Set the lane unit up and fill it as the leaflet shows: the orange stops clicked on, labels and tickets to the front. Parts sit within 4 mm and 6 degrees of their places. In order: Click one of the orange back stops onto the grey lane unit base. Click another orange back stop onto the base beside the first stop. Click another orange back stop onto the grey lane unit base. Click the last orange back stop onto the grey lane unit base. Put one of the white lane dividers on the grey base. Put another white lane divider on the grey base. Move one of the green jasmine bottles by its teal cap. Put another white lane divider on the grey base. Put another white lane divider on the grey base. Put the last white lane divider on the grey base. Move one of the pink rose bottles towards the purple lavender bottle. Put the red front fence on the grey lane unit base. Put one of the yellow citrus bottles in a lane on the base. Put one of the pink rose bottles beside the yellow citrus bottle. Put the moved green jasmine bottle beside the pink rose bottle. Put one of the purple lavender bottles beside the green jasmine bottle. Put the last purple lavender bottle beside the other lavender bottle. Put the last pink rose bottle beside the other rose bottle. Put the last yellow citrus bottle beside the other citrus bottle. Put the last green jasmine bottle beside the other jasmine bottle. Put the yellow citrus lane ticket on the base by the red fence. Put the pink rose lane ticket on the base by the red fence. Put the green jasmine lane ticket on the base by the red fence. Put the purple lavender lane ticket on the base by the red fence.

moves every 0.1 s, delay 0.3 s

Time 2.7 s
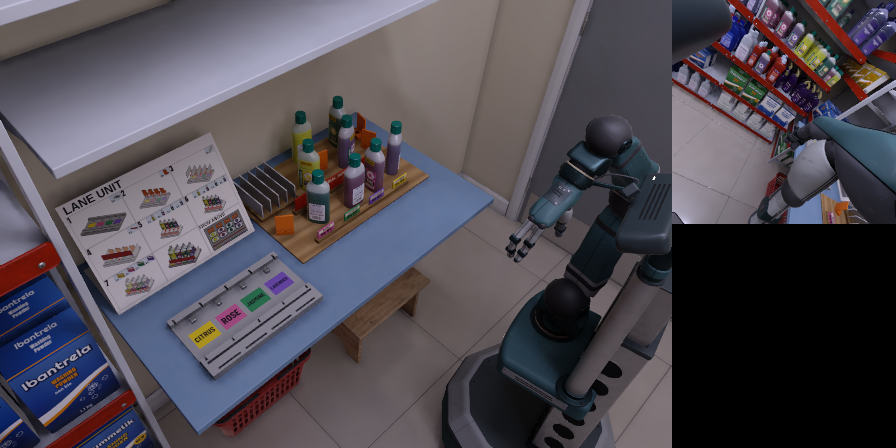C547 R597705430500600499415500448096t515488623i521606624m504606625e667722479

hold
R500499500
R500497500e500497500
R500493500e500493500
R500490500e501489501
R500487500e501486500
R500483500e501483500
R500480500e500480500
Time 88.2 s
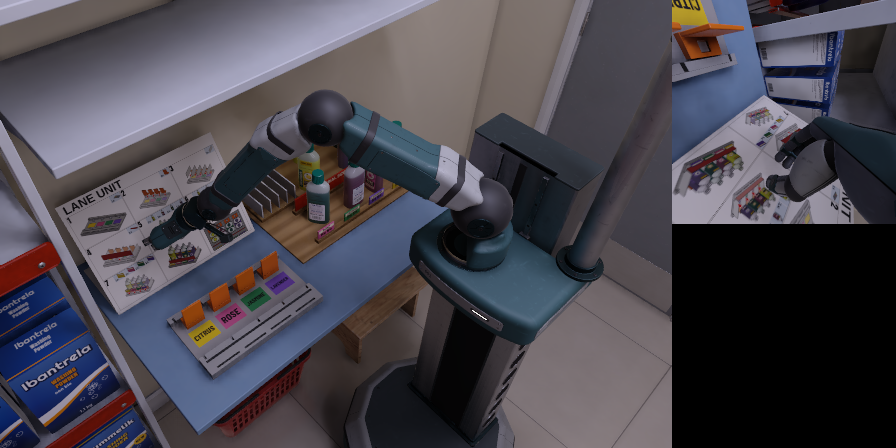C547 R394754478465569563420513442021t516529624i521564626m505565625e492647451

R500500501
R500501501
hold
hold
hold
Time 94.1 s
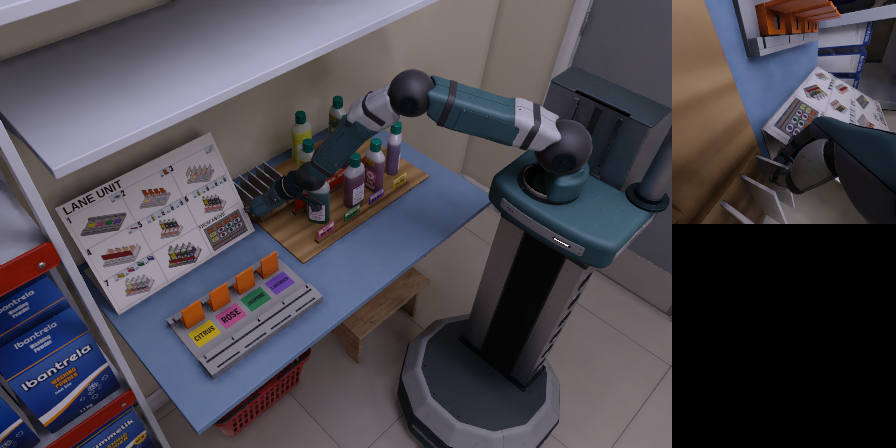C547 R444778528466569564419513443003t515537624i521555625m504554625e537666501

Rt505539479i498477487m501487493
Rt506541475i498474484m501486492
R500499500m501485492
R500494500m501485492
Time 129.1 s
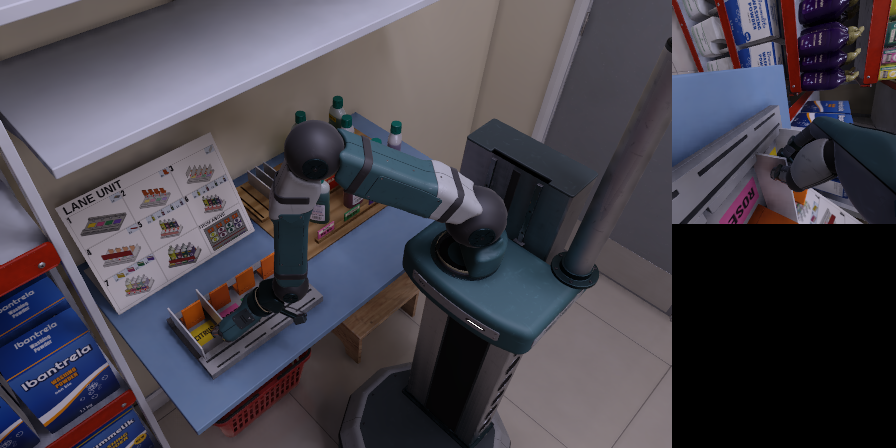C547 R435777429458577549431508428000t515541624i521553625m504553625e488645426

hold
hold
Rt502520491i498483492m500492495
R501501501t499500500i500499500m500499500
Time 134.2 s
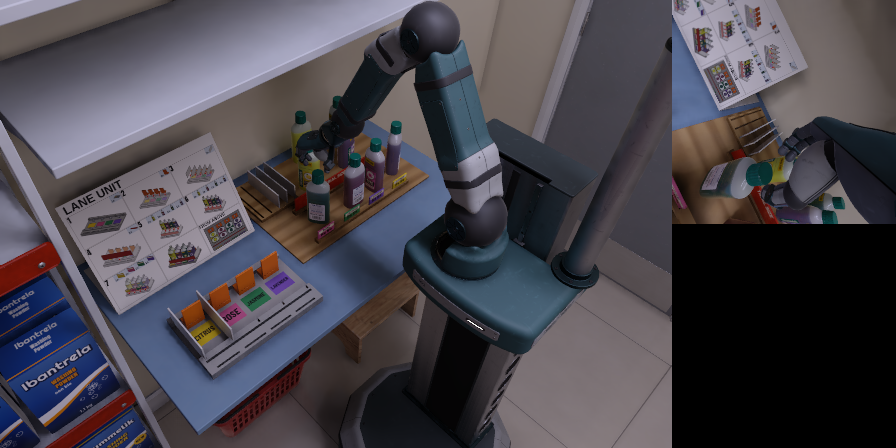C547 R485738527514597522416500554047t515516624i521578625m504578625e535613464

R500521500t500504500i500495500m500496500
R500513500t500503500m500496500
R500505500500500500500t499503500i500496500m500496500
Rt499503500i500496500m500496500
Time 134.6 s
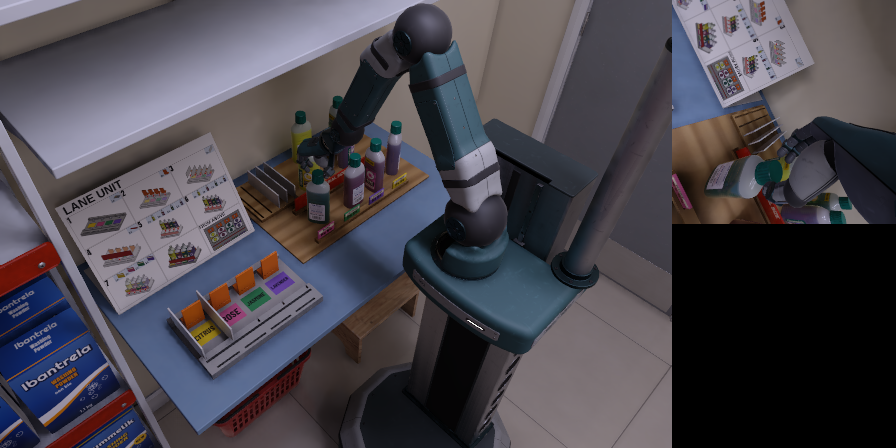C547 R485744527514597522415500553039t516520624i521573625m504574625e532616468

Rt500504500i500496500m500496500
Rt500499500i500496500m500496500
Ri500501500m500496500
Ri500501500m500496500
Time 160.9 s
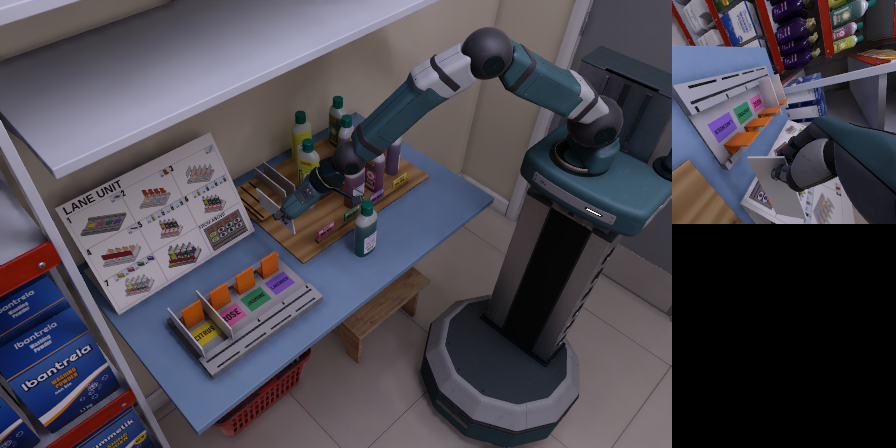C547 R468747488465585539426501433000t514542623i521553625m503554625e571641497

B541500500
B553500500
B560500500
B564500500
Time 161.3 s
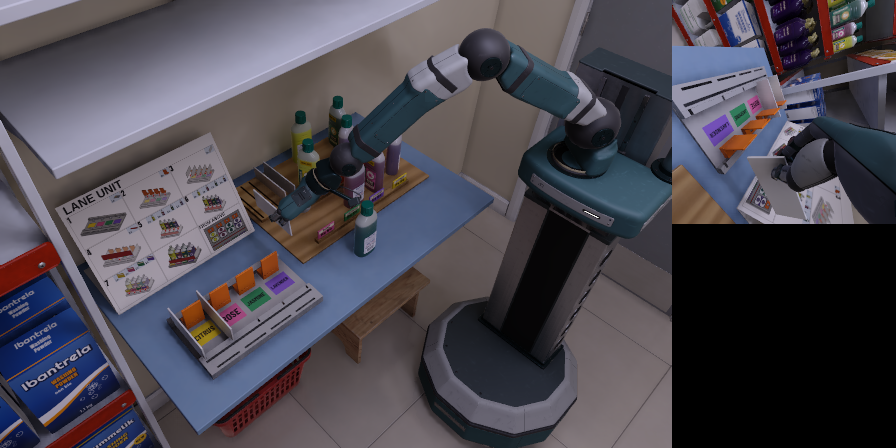C547 R465747485465585539426500433000t514542623i521553625m503554625e567641494

B563500500
B559500500
B551500500
B540500500
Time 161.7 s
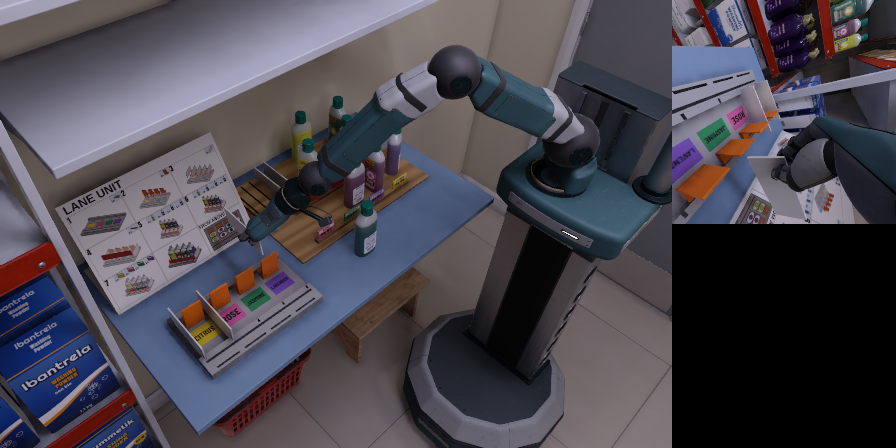C547 R447747469465585539426501433000t514542623i521553625m503554625e550641477

B527500500
Rt510540475i497470482 B513500500
hold
hold
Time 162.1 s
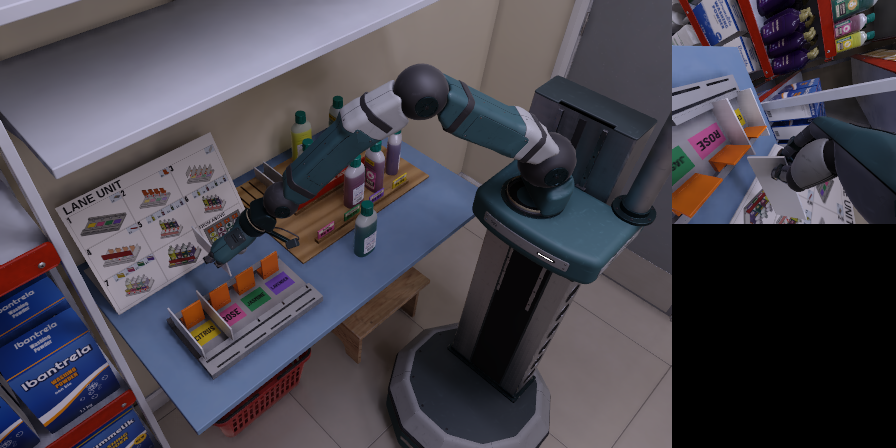C547 R431747454466585540426501433000t514542623i521553625m503554625e534641463

hold
hold
hold
hold
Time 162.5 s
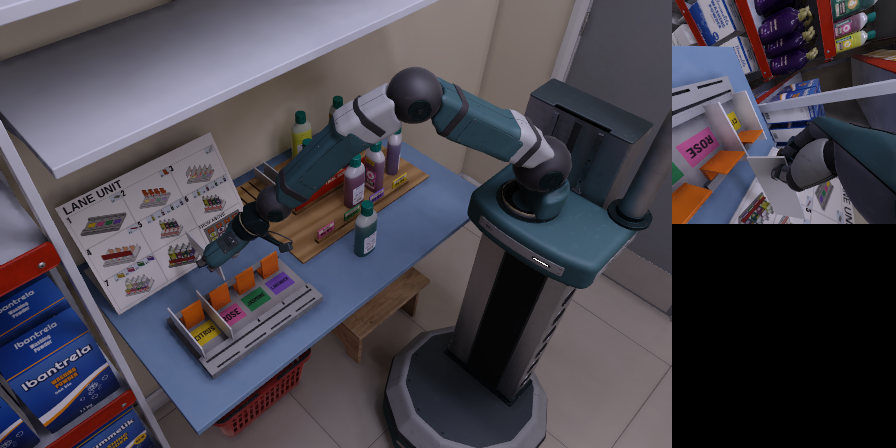C547 R429747452465585539426501433000t515541624i521553625m503554625e532641460

hold
hold
R508491496499500502500
R518482491498500504500
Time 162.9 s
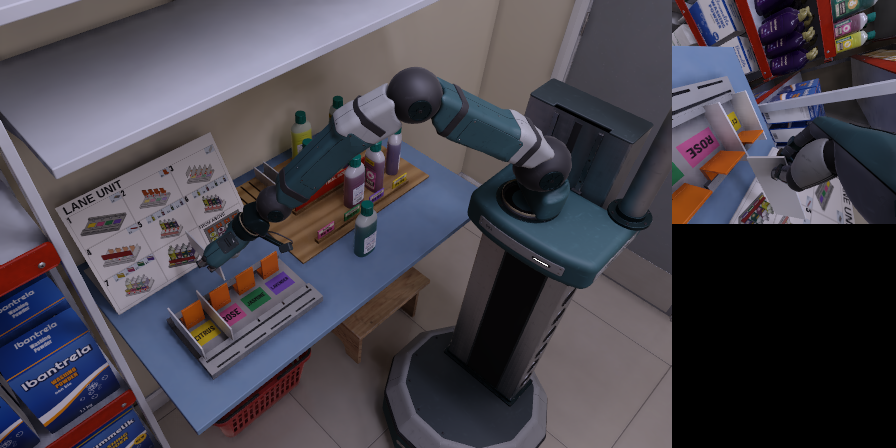C547 R429747452465585539426501433000t515541624i521553625m503554625e532641460

R531481482495501504500
R540492476493501502500
R536518480494501501500
R527544488497500500500
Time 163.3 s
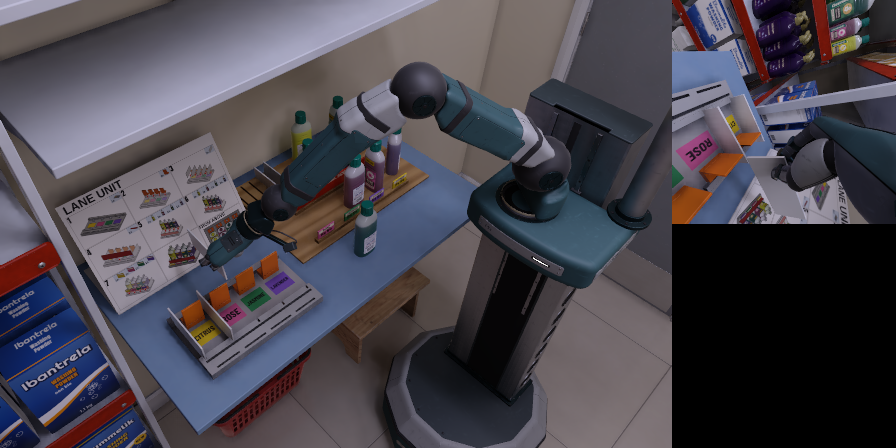C547 R432744450463585538426498433000t515541624i521553625m503554625e535637460

R516558495499499500500
R508558497
R504547499
R502533499
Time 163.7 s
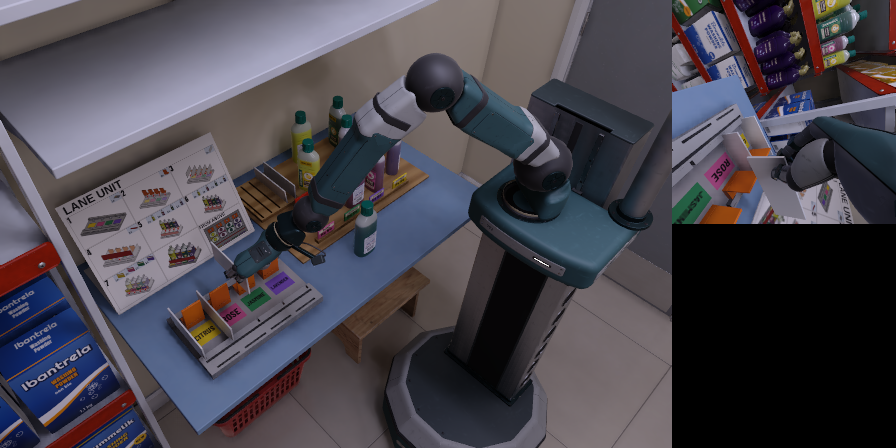C547 R447749442461587532425491434000t515541624i521553625m503554625e537634457

R501517500
R500506500
hold
hold
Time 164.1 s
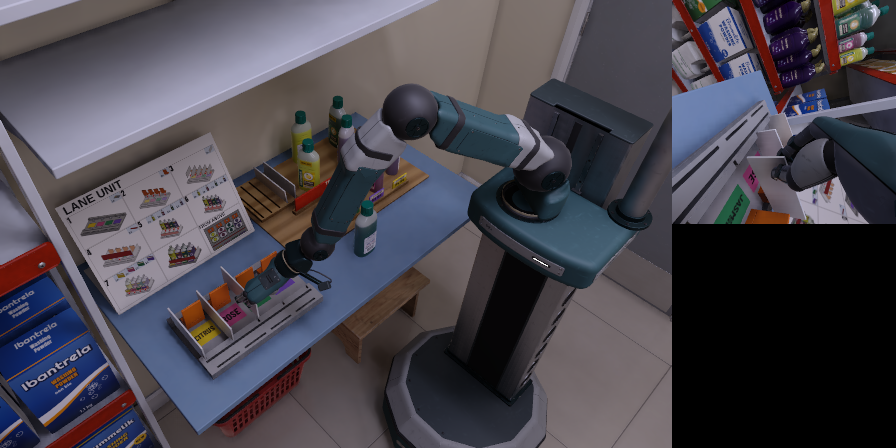C547 R449769441461587531426491434000t515541624i521553625m503554625e529647455

hold
hold
Rt509539476m502483490
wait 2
R500501501
R500503502501499500500
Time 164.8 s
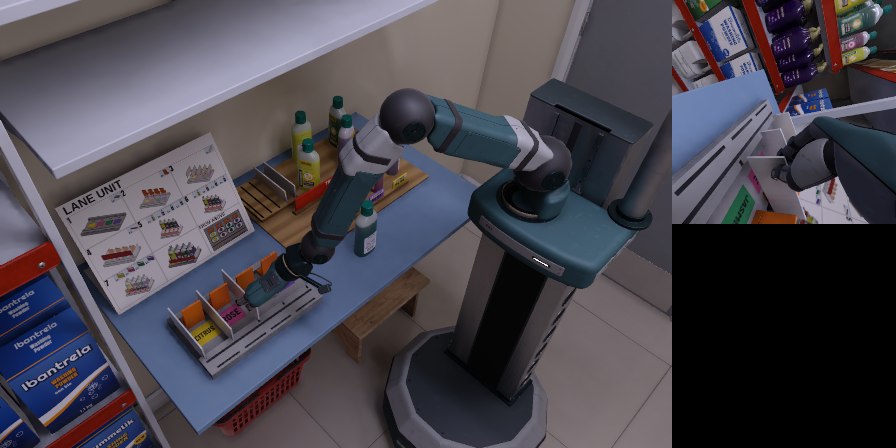C547 R449771441461587531426491434000t515541624i521553625m503554625e529648454

R500504502
R500504501
R500504500
R500503500
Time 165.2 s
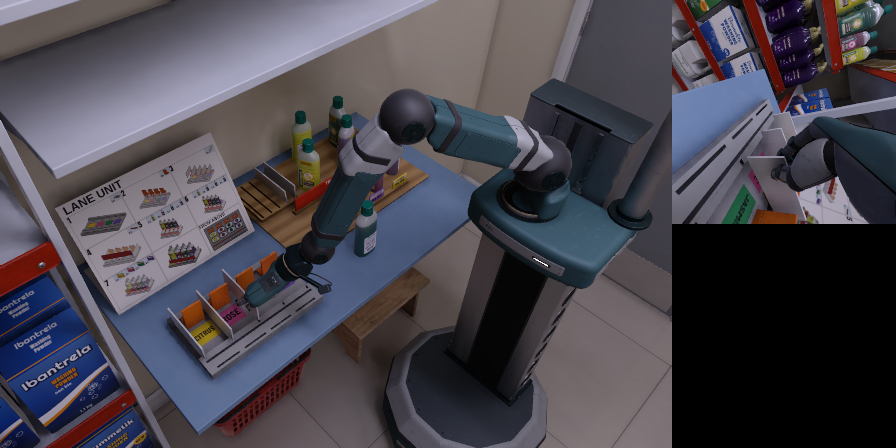C547 R449771442461586532426491433000t515541624i521553625m503554625e528648455

R500502500
hold
hold
Ri497469482
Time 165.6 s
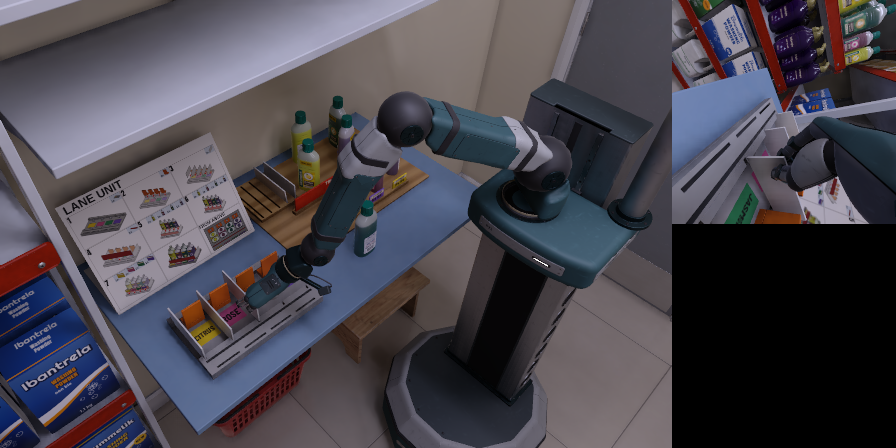C547 R449773442461586532426491433000t515541624i521553625m503554625e528650454

hold
hold
hold
hold
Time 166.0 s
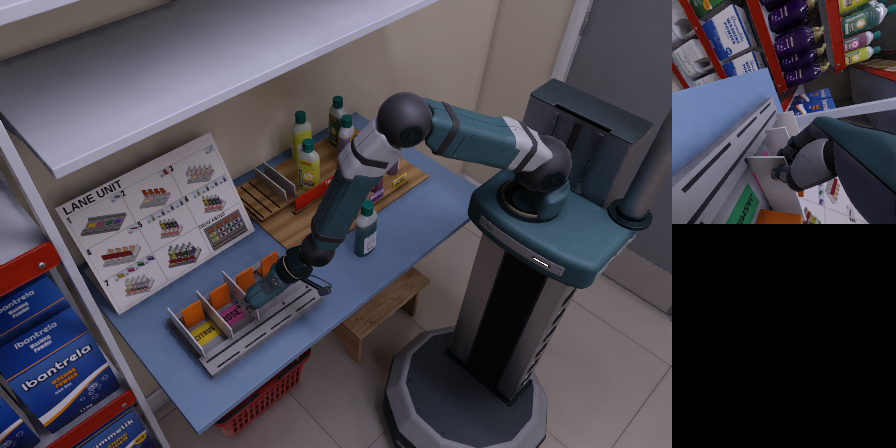C547 R449773442461586532426491433000t515541624i521553626m503554625e528650454

R501500501500500500500
hold
hold
R500499501
hold
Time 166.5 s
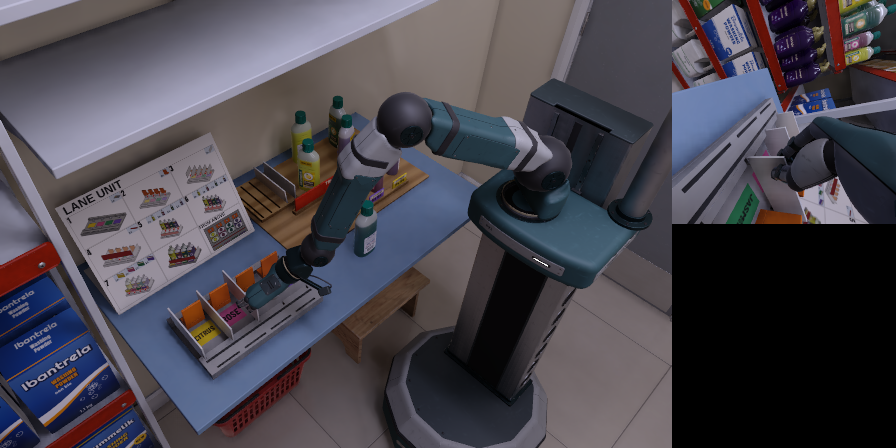C547 R449773442461586532426491433000t515541624i521553626m503554625e528650454

hold
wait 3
R499501502501500500500
R498501502502499499500
R498502502i498468480m502483489
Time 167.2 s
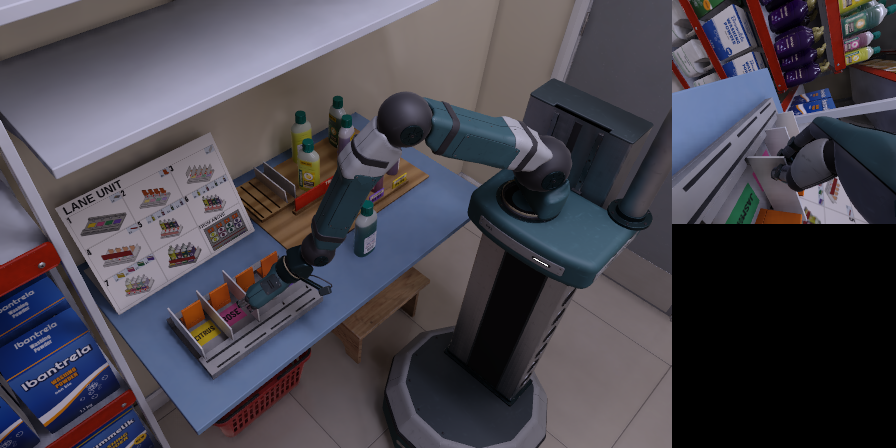C547 R449773442461586532426491433000t515541624i521553626m503554625e528650454

R499502501
R500503500
R500504500m501484491
R500506499
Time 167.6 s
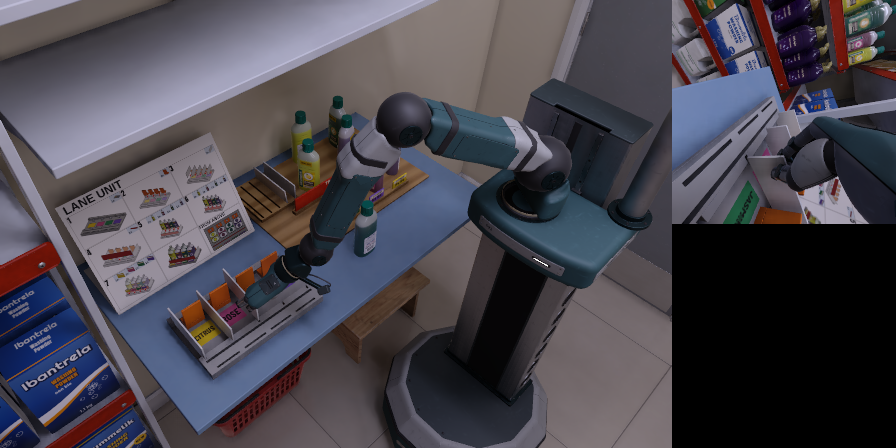C547 R448774443461586533427493432000t515541624i521553626m504554625e527650455

R501507499
R501506499i498469481m503483490
R501505499
R501504499500500500500
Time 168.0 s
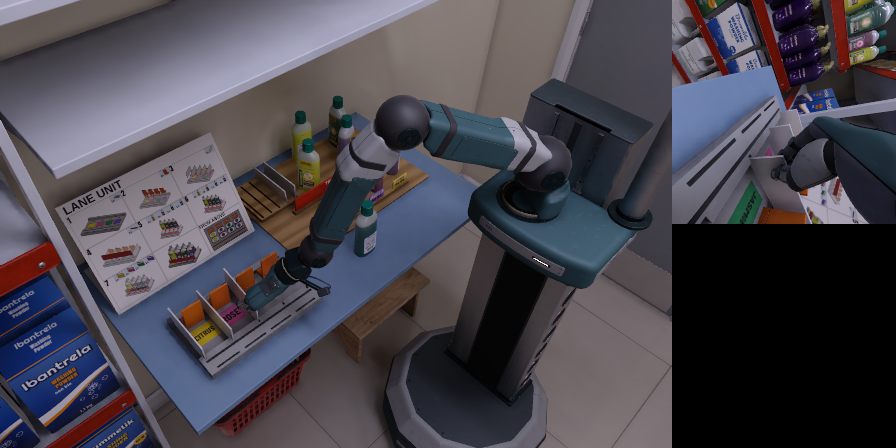C547 R448776443461586533427493432000t515541624i520553626m502553624e527651455

hold
hold
hold
hold
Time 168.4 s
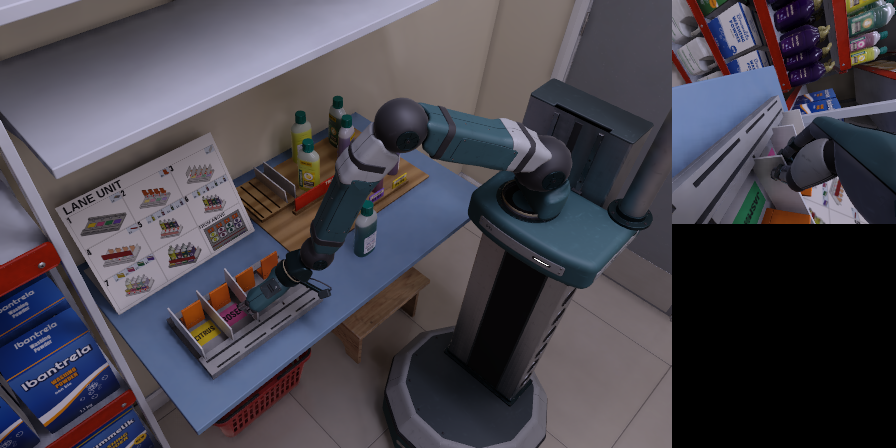C547 R449777443460586533427493432000t515541624i521553626m503553624e526653454

R500496499
R500490498
R500486498
R501486499
R501491499t508539477i498468480m502484490
hold
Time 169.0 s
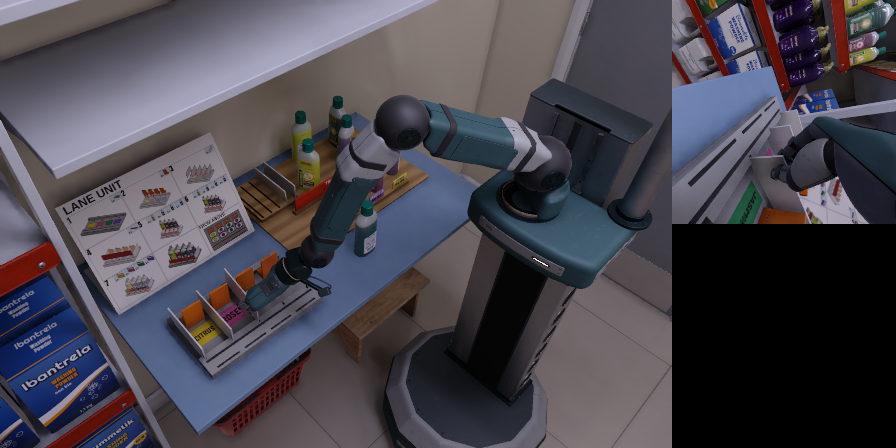C547 R449774442461586533427493432000t515541624i521553626m503553624e527651455

R500500500
hold
hold
hold
hold
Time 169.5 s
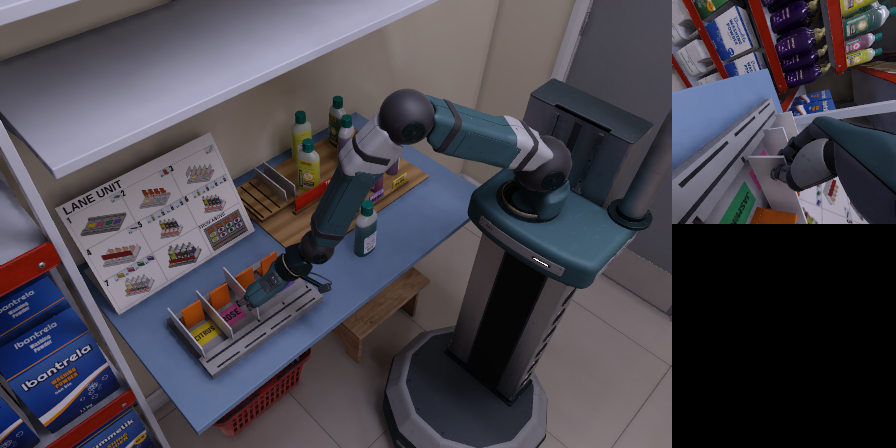C547 R449771442461586533427493432000t515541624i521553626m504553625e528648455

R499503500502498502500
R499506500504496503500
R500507500504496503500
R500504500
R501504500
R500504500
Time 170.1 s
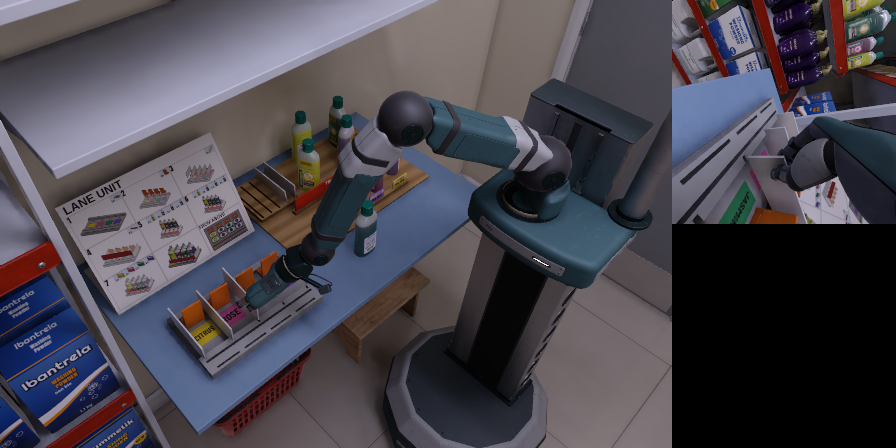C547 R449773442458584534429493430000t515541624i521553626m504553625e528650454

hold
hold
hold
hold
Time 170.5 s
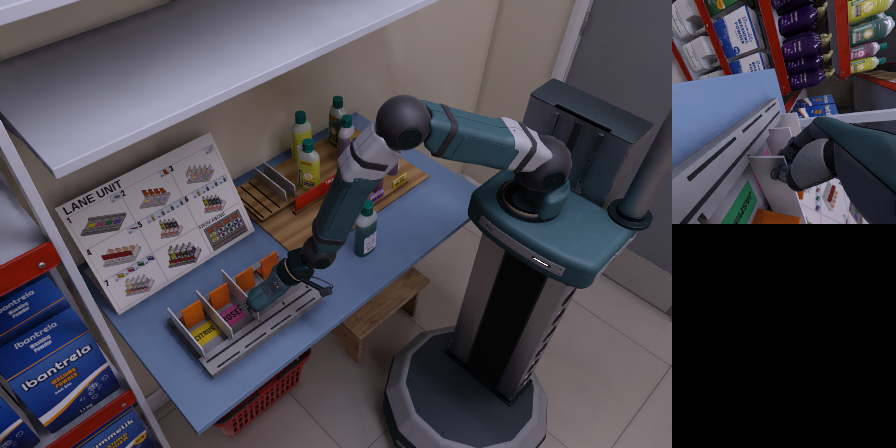C547 R449775442456583535430494429000t515541624i521553626m504553625e527651454

hold
R502500499499500500500
R504500498
R503501498
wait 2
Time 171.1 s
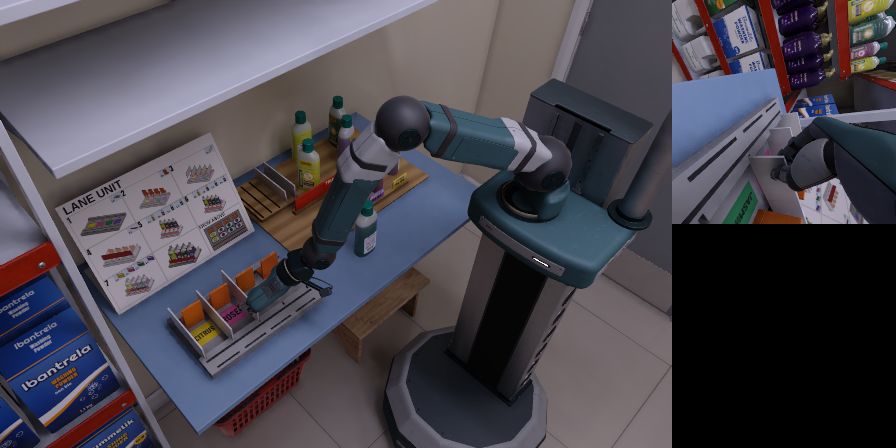C547 R449775442457583535430493429000t515541624i521553626m504553625e527651454

R500501500
R500503500
R499505500
R499505500500500498500
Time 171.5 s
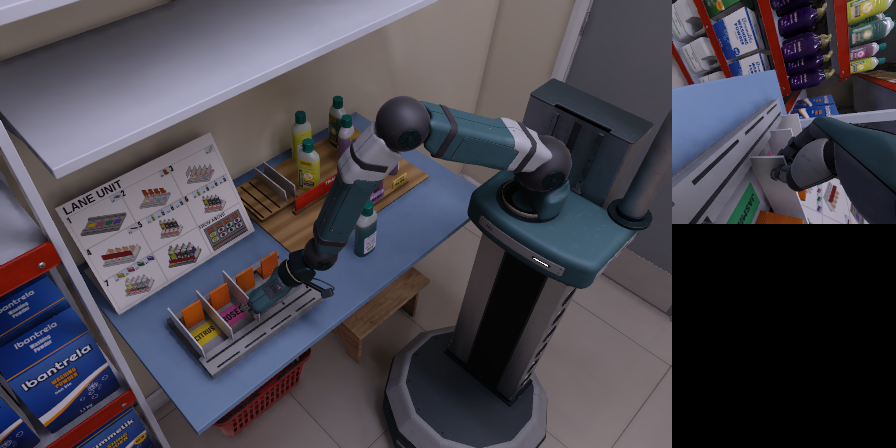C547 R449775442456583534430493429000t515541624i521553626m504553625e527651454

R499504501501500497500
hold
R500500500500500499500
Rt507539477m501485491
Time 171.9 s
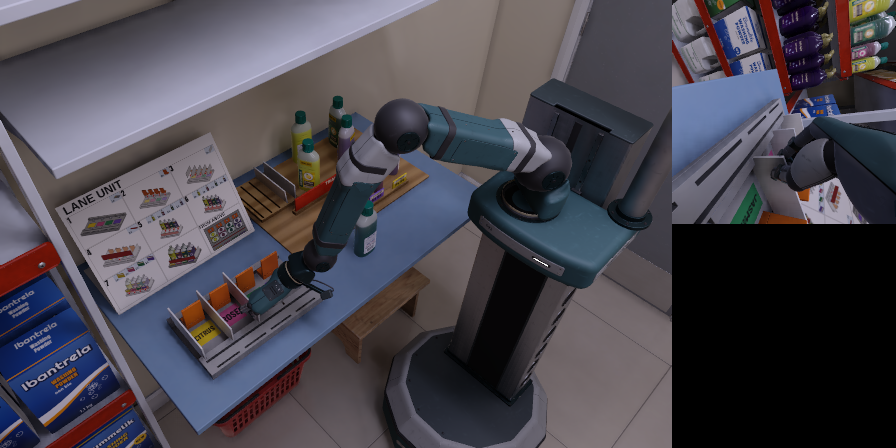C547 R449777442457584535430494429000t515541624i521553626m504553625e526653454

hold
hold
Rt504521491i499482492m500492496
Rt501500500i500499500m499500500
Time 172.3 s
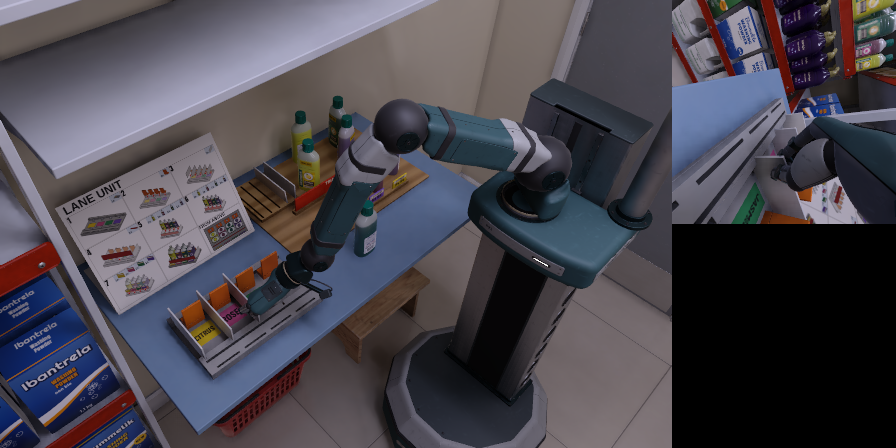C547 R449777442459584535430496429000t515541624i521553626m504553625e526653454

R500501500t500498500i500502500m500502500
Rt500496500i500504500m500504500
Rt500491500i500510499m500509500
Rt501490500i500511499m500509500
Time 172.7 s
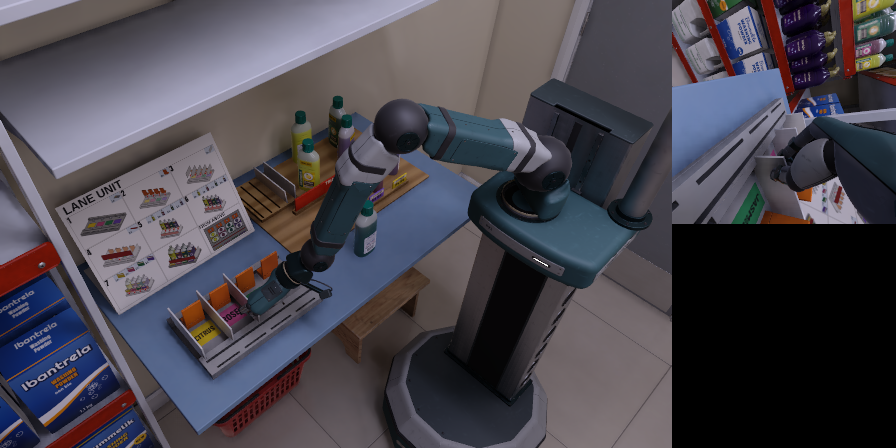C547 R449777442459584535430496429000t515539624i520554626m504554625e526653454

Rt500494500i501507499m500506500
Rt500498500i501502500
hold
hold
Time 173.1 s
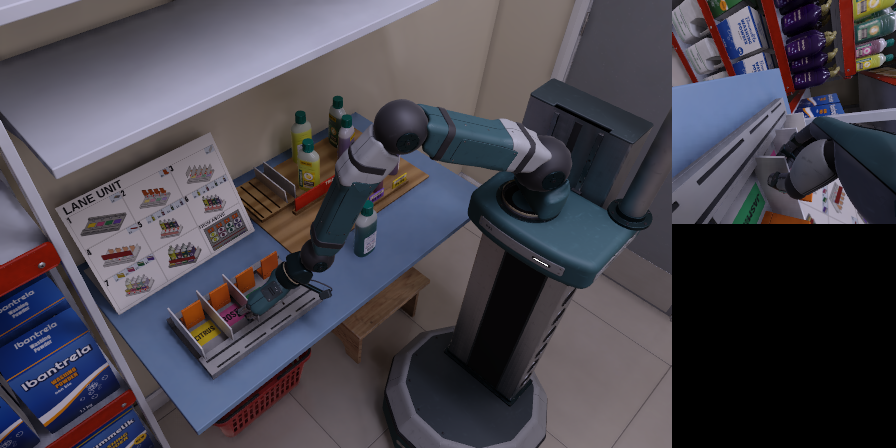C547 R449777442459584535430496429018t515530624i520564625m504563625e526653454

Ri500499500
hold
R500493501
R500481501
R501472513502501501500
R503471532504502502500
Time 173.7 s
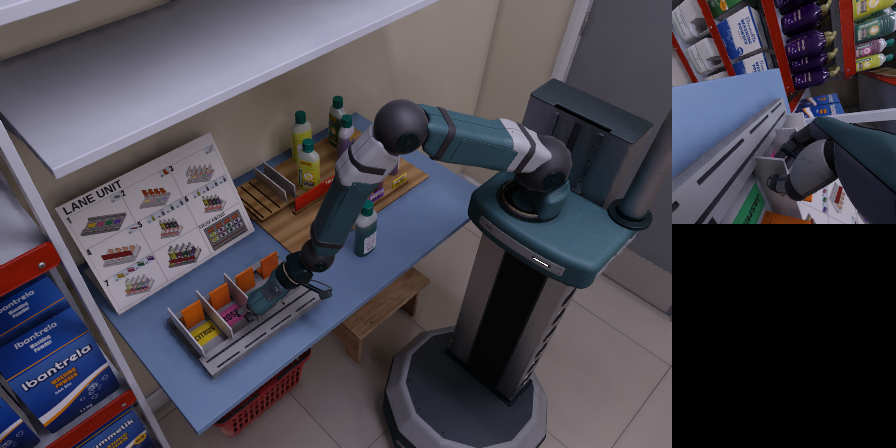C547 R449777442459584535430496429019t515530624i521564625m504564625e526653454

R505475548506503503500
R506480557507503504500
R507486560508504506500
R508492562508505508500
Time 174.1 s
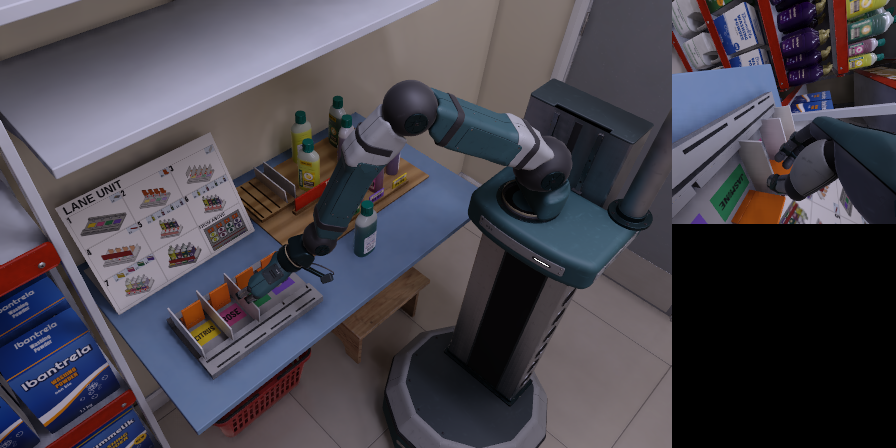C547 R450767450458582539429497430019t515530624i521564625m504564625e530645457

R508499563509505508500
R508504563509506507500
R508507563509506505500
R507508563509507503500
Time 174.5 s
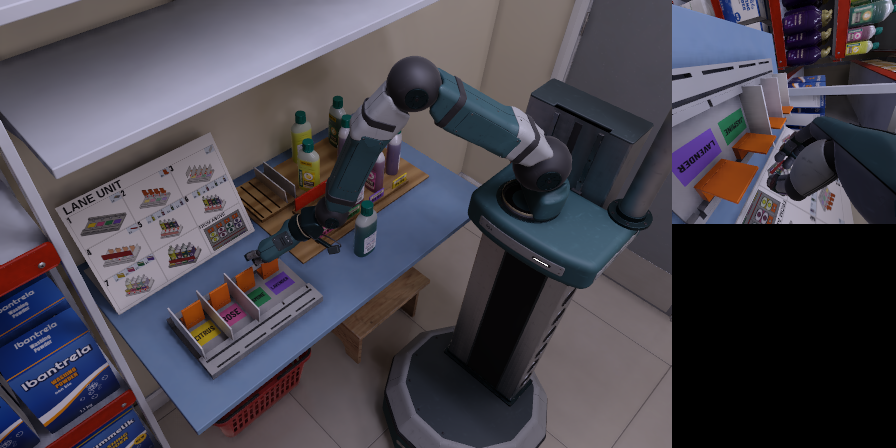C547 R453761474454573550425497434019t515530624i521564625m504564625e532640468

R505507563509506501500
R505506563509506499500
R504505563509506498500
R504506563509506497500
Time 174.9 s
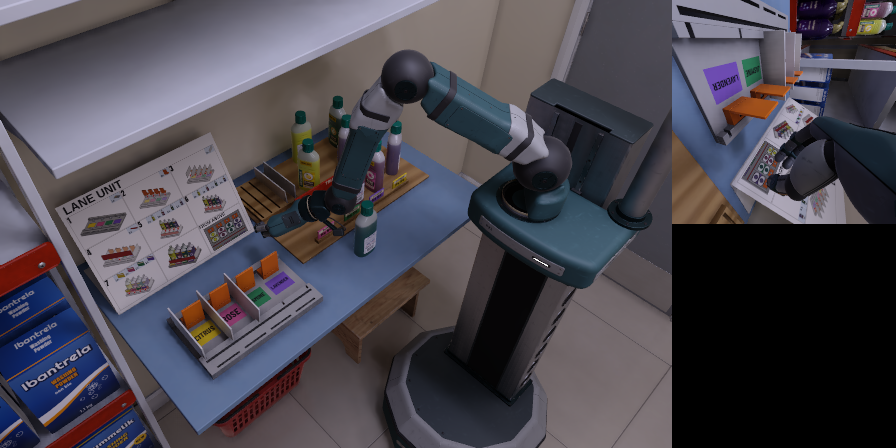C547 R456764500454563563419501441019t515530624i521564625m504564625e530643480

R504506561508506497500
R503506559507505497500
R503506549506504497500
R501505535505503497500
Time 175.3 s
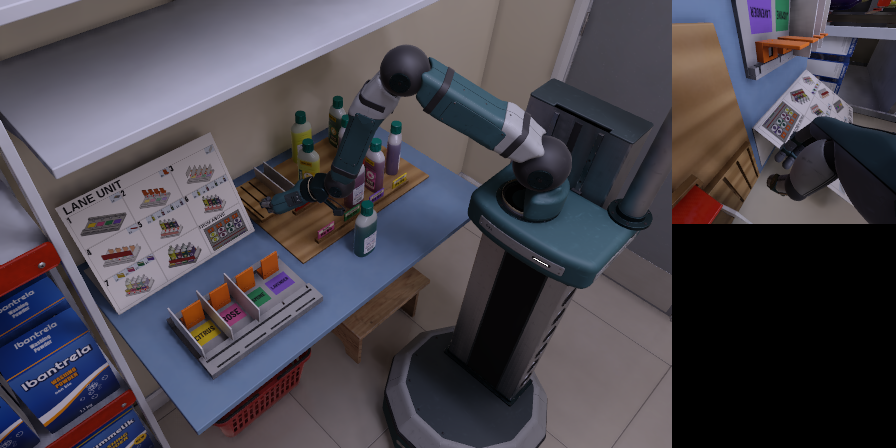C547 R457766526462556574415510448019t515530624i521564625m504564625e531648492

R501504520
R500502509
hold
hold
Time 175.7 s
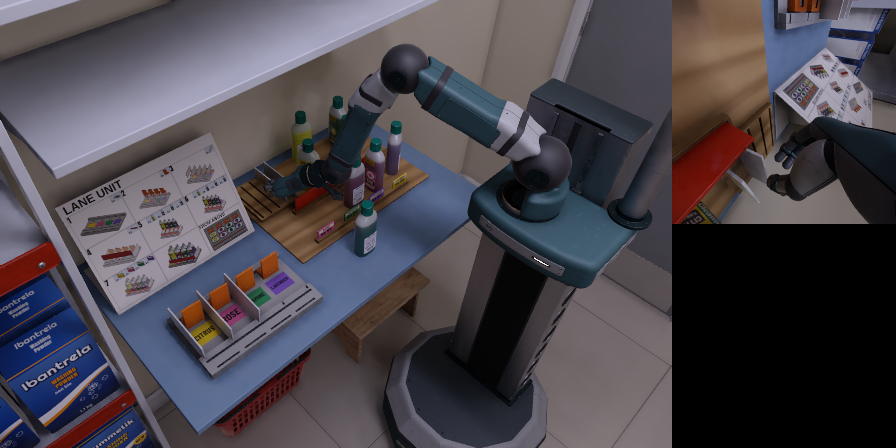C547 R458768544468551579413518454019t515530624i521564625m504564625e532652501

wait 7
R497506501502498499500t500505500i500496500m500496500
R493513503505497498500
R491517505505497498500i500496500m500496500
R492518505504498498500t500504500i500495500m500496500
